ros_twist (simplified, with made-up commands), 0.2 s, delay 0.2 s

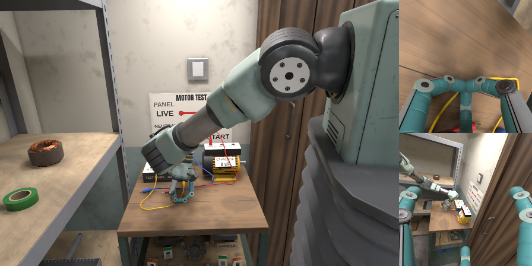R 449 -157 519, 3 100 -9, 95 -6 -29, 142, tips 0 -82 147, 71 41 147, -71 41 147. L 312 532 4, -38 11 -92, -89 24 39, 0, tips 0 6 136, 7 -3 135, -7 -3 135. Base. Camera -415 251 558, 91 24 -35, 25 -97 -2

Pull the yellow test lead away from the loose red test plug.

right_twist: {linear: {x: 0.001, y: 0.003, z: 0.000}, angular: {x: 0.00, y: 0.00, z: 0.00}}
right_gripper: {position: 0.142}
right_thumb: {thumb_x: 0.000, thumb_y: 0.000, thumb_z: 0.000}
right_index: {index_x: 0.000, index_y: 0.000, index_z: 0.000}
right_middle: {middle_x: 0.000, middle_y: 0.000, middle_z: 0.000}
left_twist: {linear: {x: -0.008, y: -0.005, z: 0.059}, angular: {x: 0.00, y: 0.00, z: 0.00}}
left_gripper: {position: 0.007}
left_thumb: {thumb_x: 0.000, thumb_y: -0.017, thumb_z: -0.019}
left_index: {index_x: -0.020, index_y: 0.014, index_z: -0.025}
left_middle: {middle_x: 0.020, middle_y: 0.014, middle_z: -0.025}
cmd_vel: {linear: {x: 0.000, y: 0.000}, angular: {z: 0.00}}
